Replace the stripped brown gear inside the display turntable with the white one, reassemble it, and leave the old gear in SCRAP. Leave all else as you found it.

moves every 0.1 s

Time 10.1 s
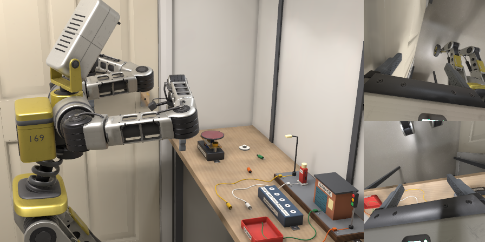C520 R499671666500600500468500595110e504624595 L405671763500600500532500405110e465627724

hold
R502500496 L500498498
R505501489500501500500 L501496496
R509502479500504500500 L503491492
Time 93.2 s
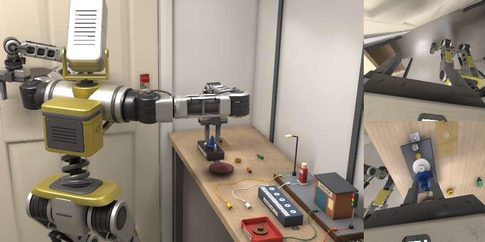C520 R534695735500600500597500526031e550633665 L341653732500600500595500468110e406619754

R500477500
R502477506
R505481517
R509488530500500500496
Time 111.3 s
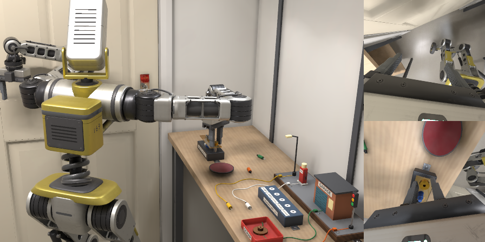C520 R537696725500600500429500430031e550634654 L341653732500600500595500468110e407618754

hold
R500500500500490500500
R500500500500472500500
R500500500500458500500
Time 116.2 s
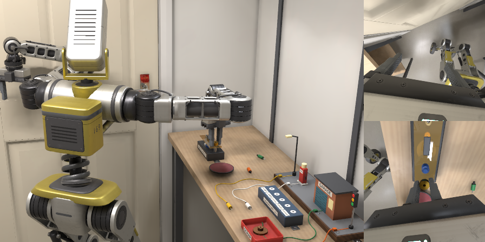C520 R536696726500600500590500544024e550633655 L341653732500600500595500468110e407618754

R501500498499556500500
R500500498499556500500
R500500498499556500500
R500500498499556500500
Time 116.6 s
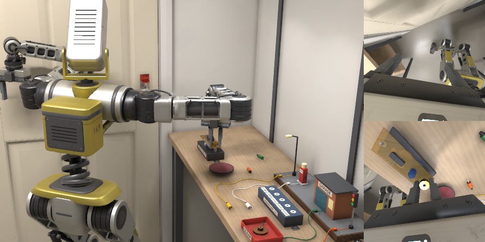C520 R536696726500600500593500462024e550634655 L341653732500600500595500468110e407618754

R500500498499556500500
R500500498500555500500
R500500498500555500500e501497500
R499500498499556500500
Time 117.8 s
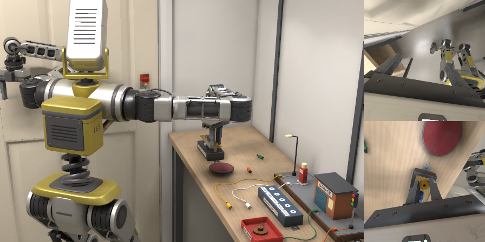C520 R537696725500600500429500430024e550634655 L341653732500600500595500468110e407618754

R500499500500499500510
R500499500500500500507
R500500500500500500500
hold
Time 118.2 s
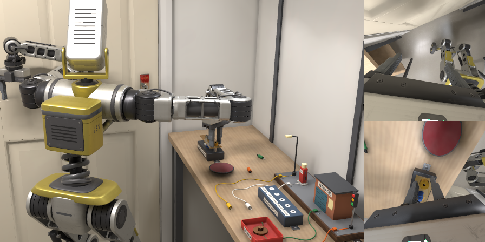C520 R536696725500600500429500430031e550634655 L341653732500600500595500468110e407618754

R500500500500497500500
R500500500500482500500
R500500500500464500500
R500500500500453500500e500497500 Le500500499
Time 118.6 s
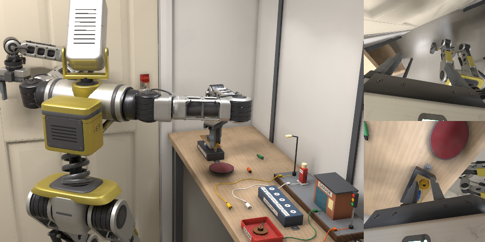C520 R536696725500600500451500413031e550634655 L341653732500600500595500468110e407618754

R500500500500447500500
R500499500500445500500
R500500499499445500500
R500501499500444500500
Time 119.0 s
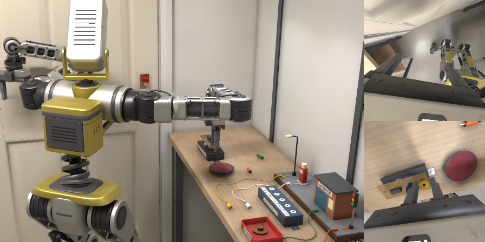C520 R536696725500600500529500404031e550634655 L341653732500600500595500468110e407618754

R500500500500444500500
R500500500500445500500e501498501
R500500500500445500500
R500500500500444500500
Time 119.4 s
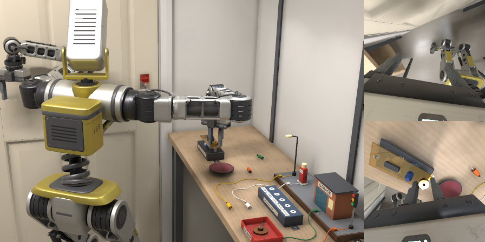C520 R536696725500600500590500457031e550633654 L341653732500600500595500468110e407618754

R500500500500444500500
R500500500500445500500
R500500500500445500500
R500500500500444500500e501498501
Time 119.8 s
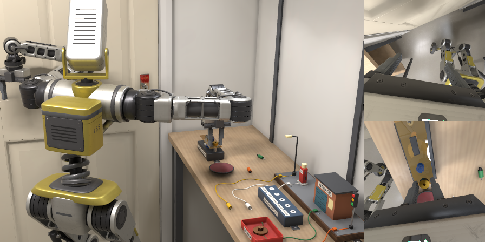C520 R536696725500600500593500537031e550634654 L341653732500600500595500468110e407618754

R500500500500444500500
R500500501500445500500
R500500500500445500500
R500500500500444500500
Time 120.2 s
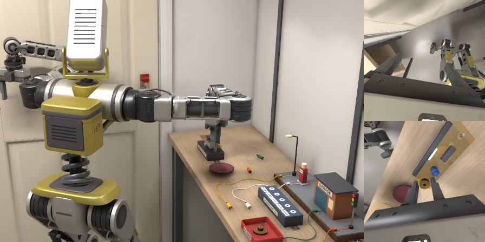C520 R536696725500600500535500594031e550634654 L341653732500600500595500468110e407618754

R500500500500444500500
R500500500500445500500e500497501 Le500500499
R500500500500445500500
R500499500500444500500
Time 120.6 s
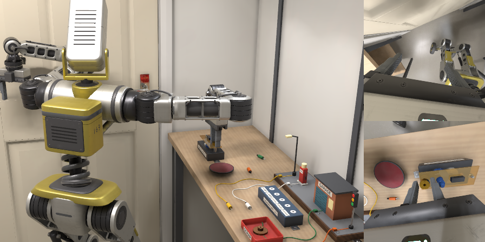C520 R536696725500600501454500589031e550633654 L341653732500600500595500468110e407618754

R500500499499445500500
R500500500500450500500
R500500500500457500500
R500500500500474500500
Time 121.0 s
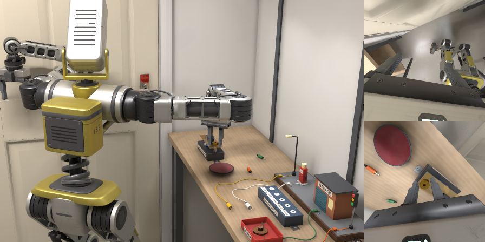C520 R536696725500600500406500534031e550634654 L341653732500600500595500468110e407618754

R500500500500491500500
hold
R500500500500500500469
R500501500
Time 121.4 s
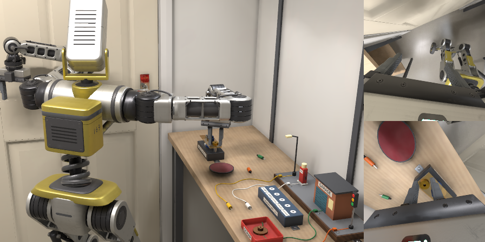C520 R536696725500600500403500526024e550634655 L341653732500600500595500468110e407618754

hold
hold
R500501500500503500500
R500501500500518500500
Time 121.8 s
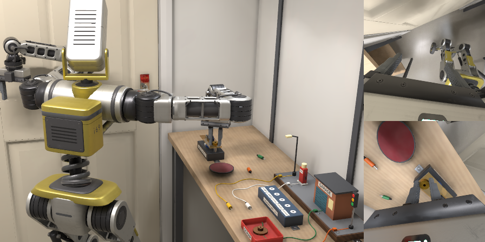C520 R536696725500600500405500531024e550634655 L341653732500600500595500468110e407618754

R500501500500535500500
R501501500500548500500e501498500
R501501500500553500500
R501501500500555500500
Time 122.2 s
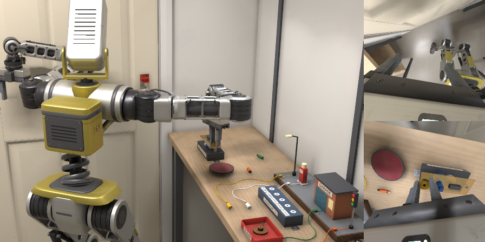C520 R536696725500600500448500585024e550633655 L341653732500600500595500468110e407617754

R501501500500556500500
R501501500500556500500
R501501499500556500500
R501501499500556500500e501498500
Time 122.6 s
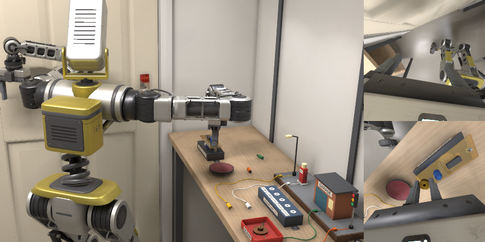C520 R536696725500600500519500598024e550634655 L341653732500600500595500468110e407618754

R501501499500555500500
R501501499500555500500
R501501499500556500500
R501501498500556500500
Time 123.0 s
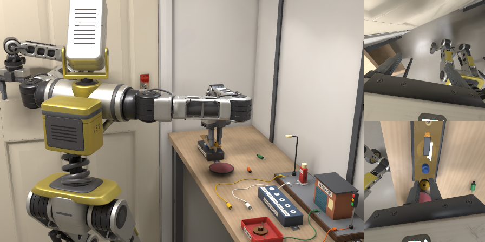C520 R536696726500600501590500543024e550634655 L341653732500600500595500468110e407617754

R501501498500556500500
R501501498499556500500e500497500 Le500500499
R500501498499556500500
R500501498499556500500
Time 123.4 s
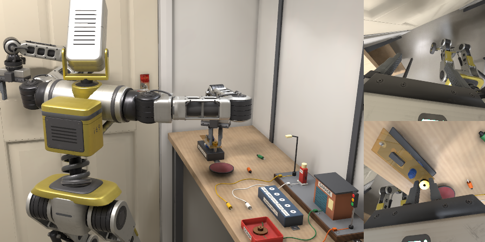C520 R536696726500600501593500462024e550633655 L341653732500600500595500468110e407618754

R500501498499555500500
R500500498500555501500
R500500498500556501500
R499500498499556500500
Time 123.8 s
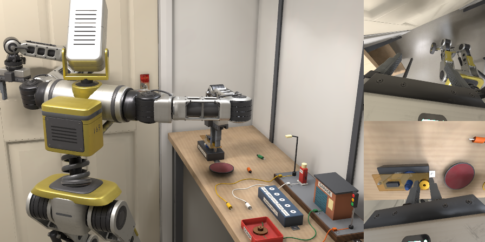C520 R537696725500600501534500406024e550634654 L341653732500600500595500468110e407617754

R499500499499555500500
R499500499500555500500e501498500
R499500499500555501500
R499500499500551501500
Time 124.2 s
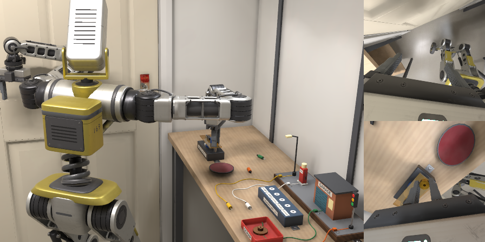C520 R537696725500600500455500411024e550634655 L341653732500600500595500468110e407617754

R499500499500543500500
R499500499500526500500
hold
hold
